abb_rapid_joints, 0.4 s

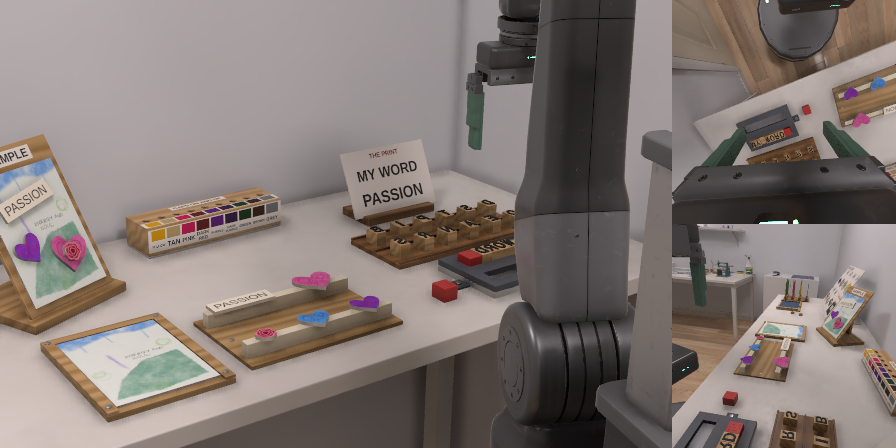R joints 10 14 83 0 83 -10, 450 -137 239, 0 0 -100, 0 100 0, 110. Torso joints 349. Camera -733 503 603, 89 -30 -35, -31 -95 1
MoveAbsJ [10.3,14.1,83.2,0.0,82.6,-10.3], vmax, fine, tool0;
g_MoveTo 110.0;
Set_torso [349.1];

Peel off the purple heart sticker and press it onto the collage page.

MoveAbsJ [9.1,14.0,84.0,0.0,82.0,-5.1], vmax, fine, tool0;
g_MoveTo 70.0;
